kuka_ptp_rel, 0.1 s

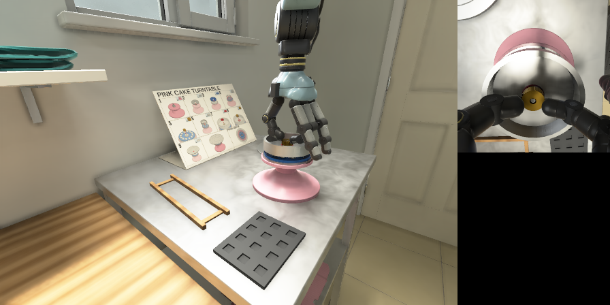R joints -36 45 -45 118 53 39 138, 635 3 137, 1 0 -100, -100 4 -1, 21, tips 0 -24 158, 30 95 176, 0 20 160, -30 105 172. Torso joints 634. Base. Camera 311 463 315, 73 -58 -35, -63 -77 -4

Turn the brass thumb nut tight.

PTP_REL {A1 1.68, A2 -1.19, A3 2.20, A4 0.20, A5 -2.10, A6 -1.36, A7 -8.39}
GRIP(23.1)
SET_middle({middle_x 0.0, middle_y 1.2, middle_z 0.1})
